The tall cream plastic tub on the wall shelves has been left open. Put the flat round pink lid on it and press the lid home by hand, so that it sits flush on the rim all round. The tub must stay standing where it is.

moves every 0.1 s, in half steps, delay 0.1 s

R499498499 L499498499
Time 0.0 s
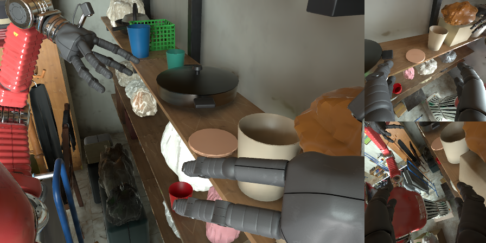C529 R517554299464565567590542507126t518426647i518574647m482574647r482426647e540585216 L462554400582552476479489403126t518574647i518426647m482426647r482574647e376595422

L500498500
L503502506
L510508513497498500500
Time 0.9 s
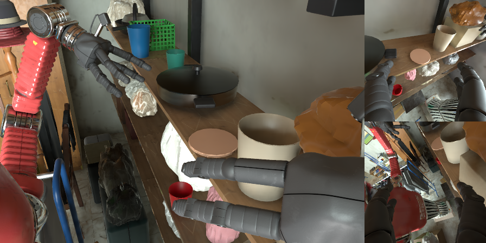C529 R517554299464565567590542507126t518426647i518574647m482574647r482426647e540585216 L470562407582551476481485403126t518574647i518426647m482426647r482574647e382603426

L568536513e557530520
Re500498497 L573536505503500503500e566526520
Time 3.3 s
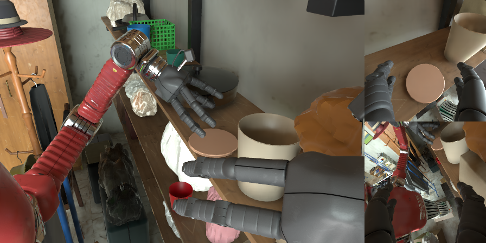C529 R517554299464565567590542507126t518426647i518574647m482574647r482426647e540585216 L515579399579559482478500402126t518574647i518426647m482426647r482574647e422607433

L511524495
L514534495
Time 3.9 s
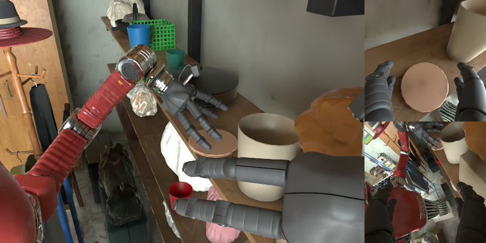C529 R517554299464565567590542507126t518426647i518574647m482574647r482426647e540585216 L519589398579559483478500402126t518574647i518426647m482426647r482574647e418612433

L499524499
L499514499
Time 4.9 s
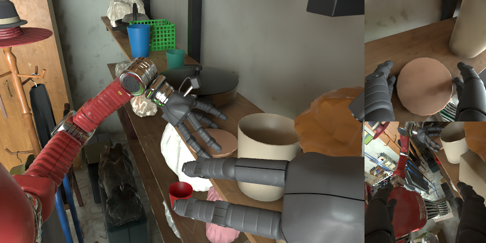C529 R517554299464565567590542507126t518426647i518574647m482574647r482426647e540585216 L519594398579558483479500402126t518574647i518426647m482426646r482574647e415613433

Lt500495500i500505500m500505500r500495500
L501500499i500505500m500506500
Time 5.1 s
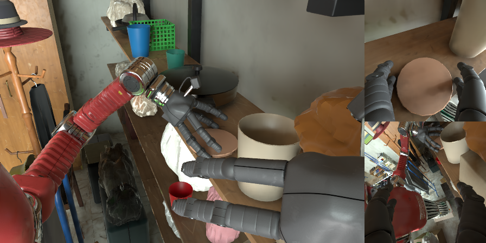C529 R517554299464565567590542507126t518426647i518574647m482574647r482426647e540585216 L519594398579559483479500402126t518573647i518427647m482426646r482574646e415613433

Lt500496500i500505500m500506501r500493501
Li500501500m500503501r500497501
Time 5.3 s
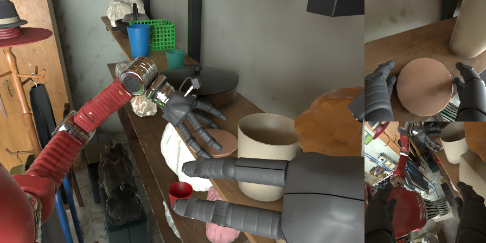C529 R517554299464565567590542507126t518426647i518574647m482574647r482426647e540585216 L519594398579559483478500402123t518570647i518430647m482428646r482573646e415613433

Lt500497502i500506502m500508503r500491503
L500500500t500497501i500506502m500508502r500491503
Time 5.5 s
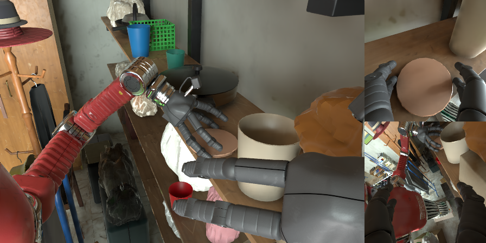C529 R517554299464565567590542507126t518426647i518574647m482574647r482426647e540585216 L519594398579559483479500402119t518568647i518432647m482430646r482572646e415613433

Lm500508502
Lr500492502
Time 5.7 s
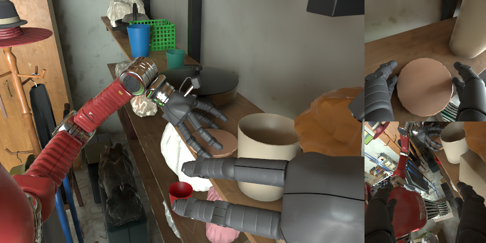C529 R517554299464565567590542507126t518426647i518574647m482574647r482426647e540585216 L519594398579559483479500402115t518566648i518435648m482432647r482570647e415613433

hold
Li500501500
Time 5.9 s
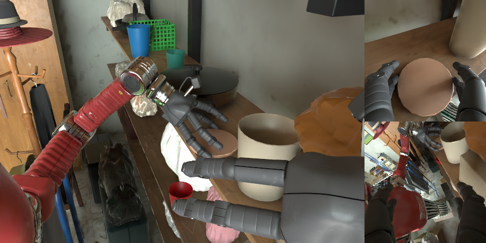C529 R517554299464565567590542507126t518426647i518574647m482574647r482426647e540585216 L519594398579559483479500402111t518565648i518438649m482433647r482569647e415613433

hold
hold
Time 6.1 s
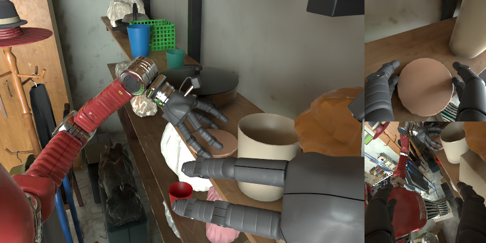C529 R517554299464565567590542507126t518426647i518574647m482574647r482426647e540585216 L519594398579559483479500402110t518565648i518438649m482433647r482569647e415613433

hold
L500498500
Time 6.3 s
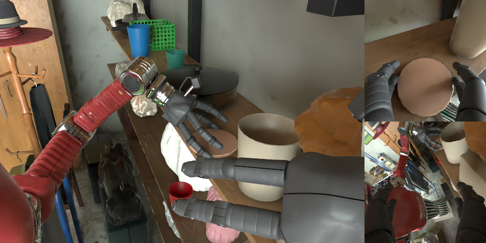C529 R517554299464565567590542507126t518426647i518574647m482574647r482426647e540585216 L519594398579559483479500402110t518565648i518439649m482433647r482569647e415613433

L500482500500504500500
L501460499500508500500
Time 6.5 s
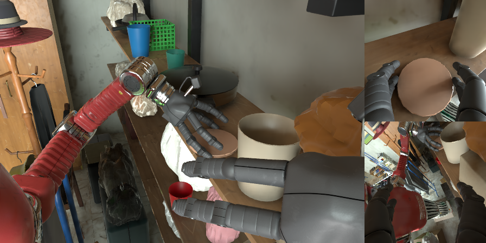C529 R517554299464565567590542507126t518426647i518574647m482574647r482426647e540585216 L519594398579559483479500402110t518565648i518439649m482433647r482569647e416613433

L500430497500516500500
L500408494500526500500
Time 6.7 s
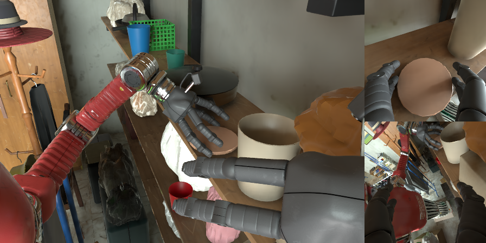C529 R517554299464565567590542507126t518426647i518574647m482574647r482426647e540585216 L519589398578559479474500403110t518565648i518439649m482433647r482568647e422611433

L503402489500532500500
L506402483501532499500
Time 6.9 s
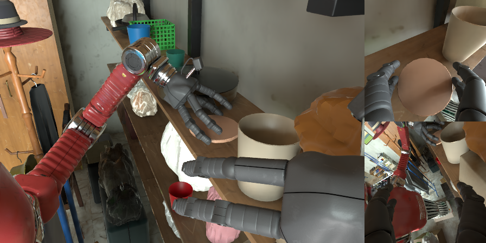C529 R517554299464565567590542507126t518426647i518574647m482574647r482426647e540585216 L519578397575559470464500407110t518565648i518439649m482433647r482568647e431607431

L511406473501530499500
L515414461500530500500
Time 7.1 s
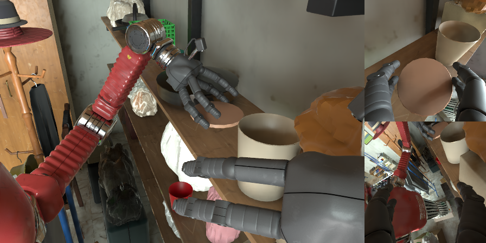C529 R517554299464565567590542507126t518426647i518574647m482574647r482426647e540585216 L520570395572559464455500411110t518565648i518439649m482433647r482568647e435604430

L524432441500532500500
L532454426500530500500
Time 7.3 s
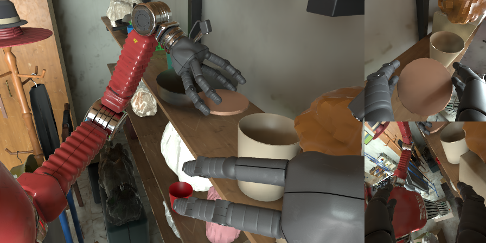C529 R517554299464565567590542507126t518426647i518574647m482574647r482426647e540585216 L522561391567559456445500416110t518565648i518439649m482433647r482568647e444598427

L532480426500526500500
L527496433500524497500
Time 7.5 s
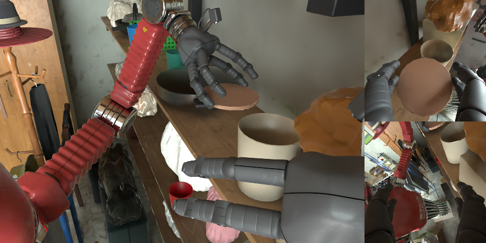C529 R517554299464565567590542507126t518426647i518574647m482574647r482426647e540585216 L525556383561559448435500424110t518565648i518439649m482433647r482568647e452594423

L520502451500518497500
L512502466500512500500
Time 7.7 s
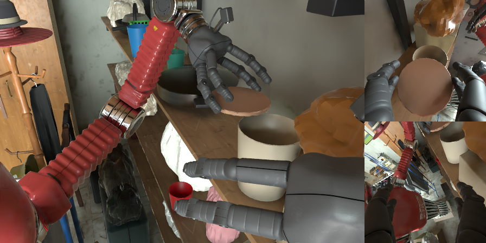C529 R517554299464565567590542507126t518426647i518574647m482574647r482426647e540585216 L529556374556559442427501431110t518565648i518439649m482433647r482568647e459593419

L506502478
L502500487500504500500
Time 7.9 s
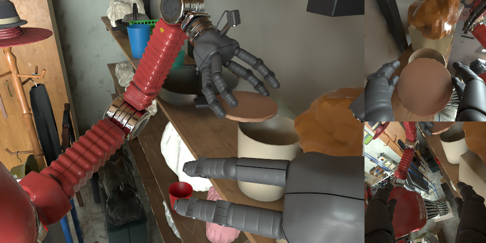C529 R517554299464565567590542507126t518426647i518574647m482574647r482426647e540585216 L530556372554559440425500434110t518565648i518439649m482433647r482568647e460593418

hold
hold
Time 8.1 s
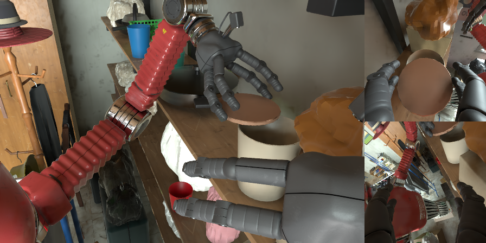C529 R517554299464565567590542507126t518426647i518574647m482574647r482426647e540585216 L531557370552559439424500435110t518565648i518439649m482433647r482568647e461593417

hold
hold
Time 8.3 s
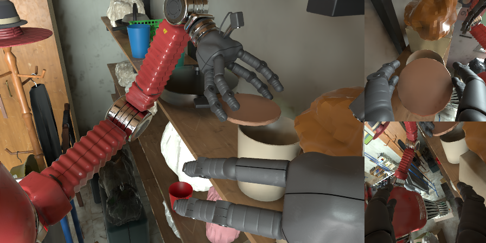C529 R517554299464565567590542507126t518426647i518574647m482574647r482426647e540585216 L531557370552559439424500435110t518565648i518439649m482433647r482568647e461593417

hold
L509500486
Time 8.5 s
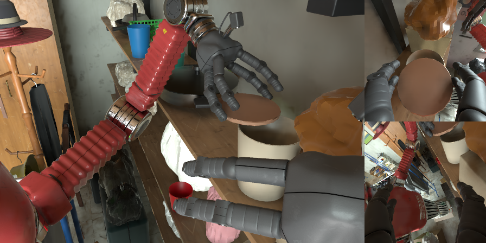C529 R517554299464565567590542507126t518426647i518574647m482574647r482426647e540585216 L531557370552559439424500435110t518565648i518439649m482433647r482568647e461593417

L520502475
L526504467
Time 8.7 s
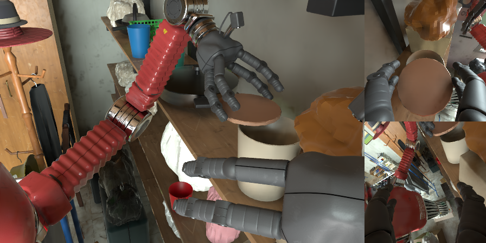C529 R517554299464565567590542507126t518426647i518574647m482574647r482426647e540585216 L532557368552559439424500435110t518565648i518439649m482433647r482568647e463593416

L529506464
L526506467
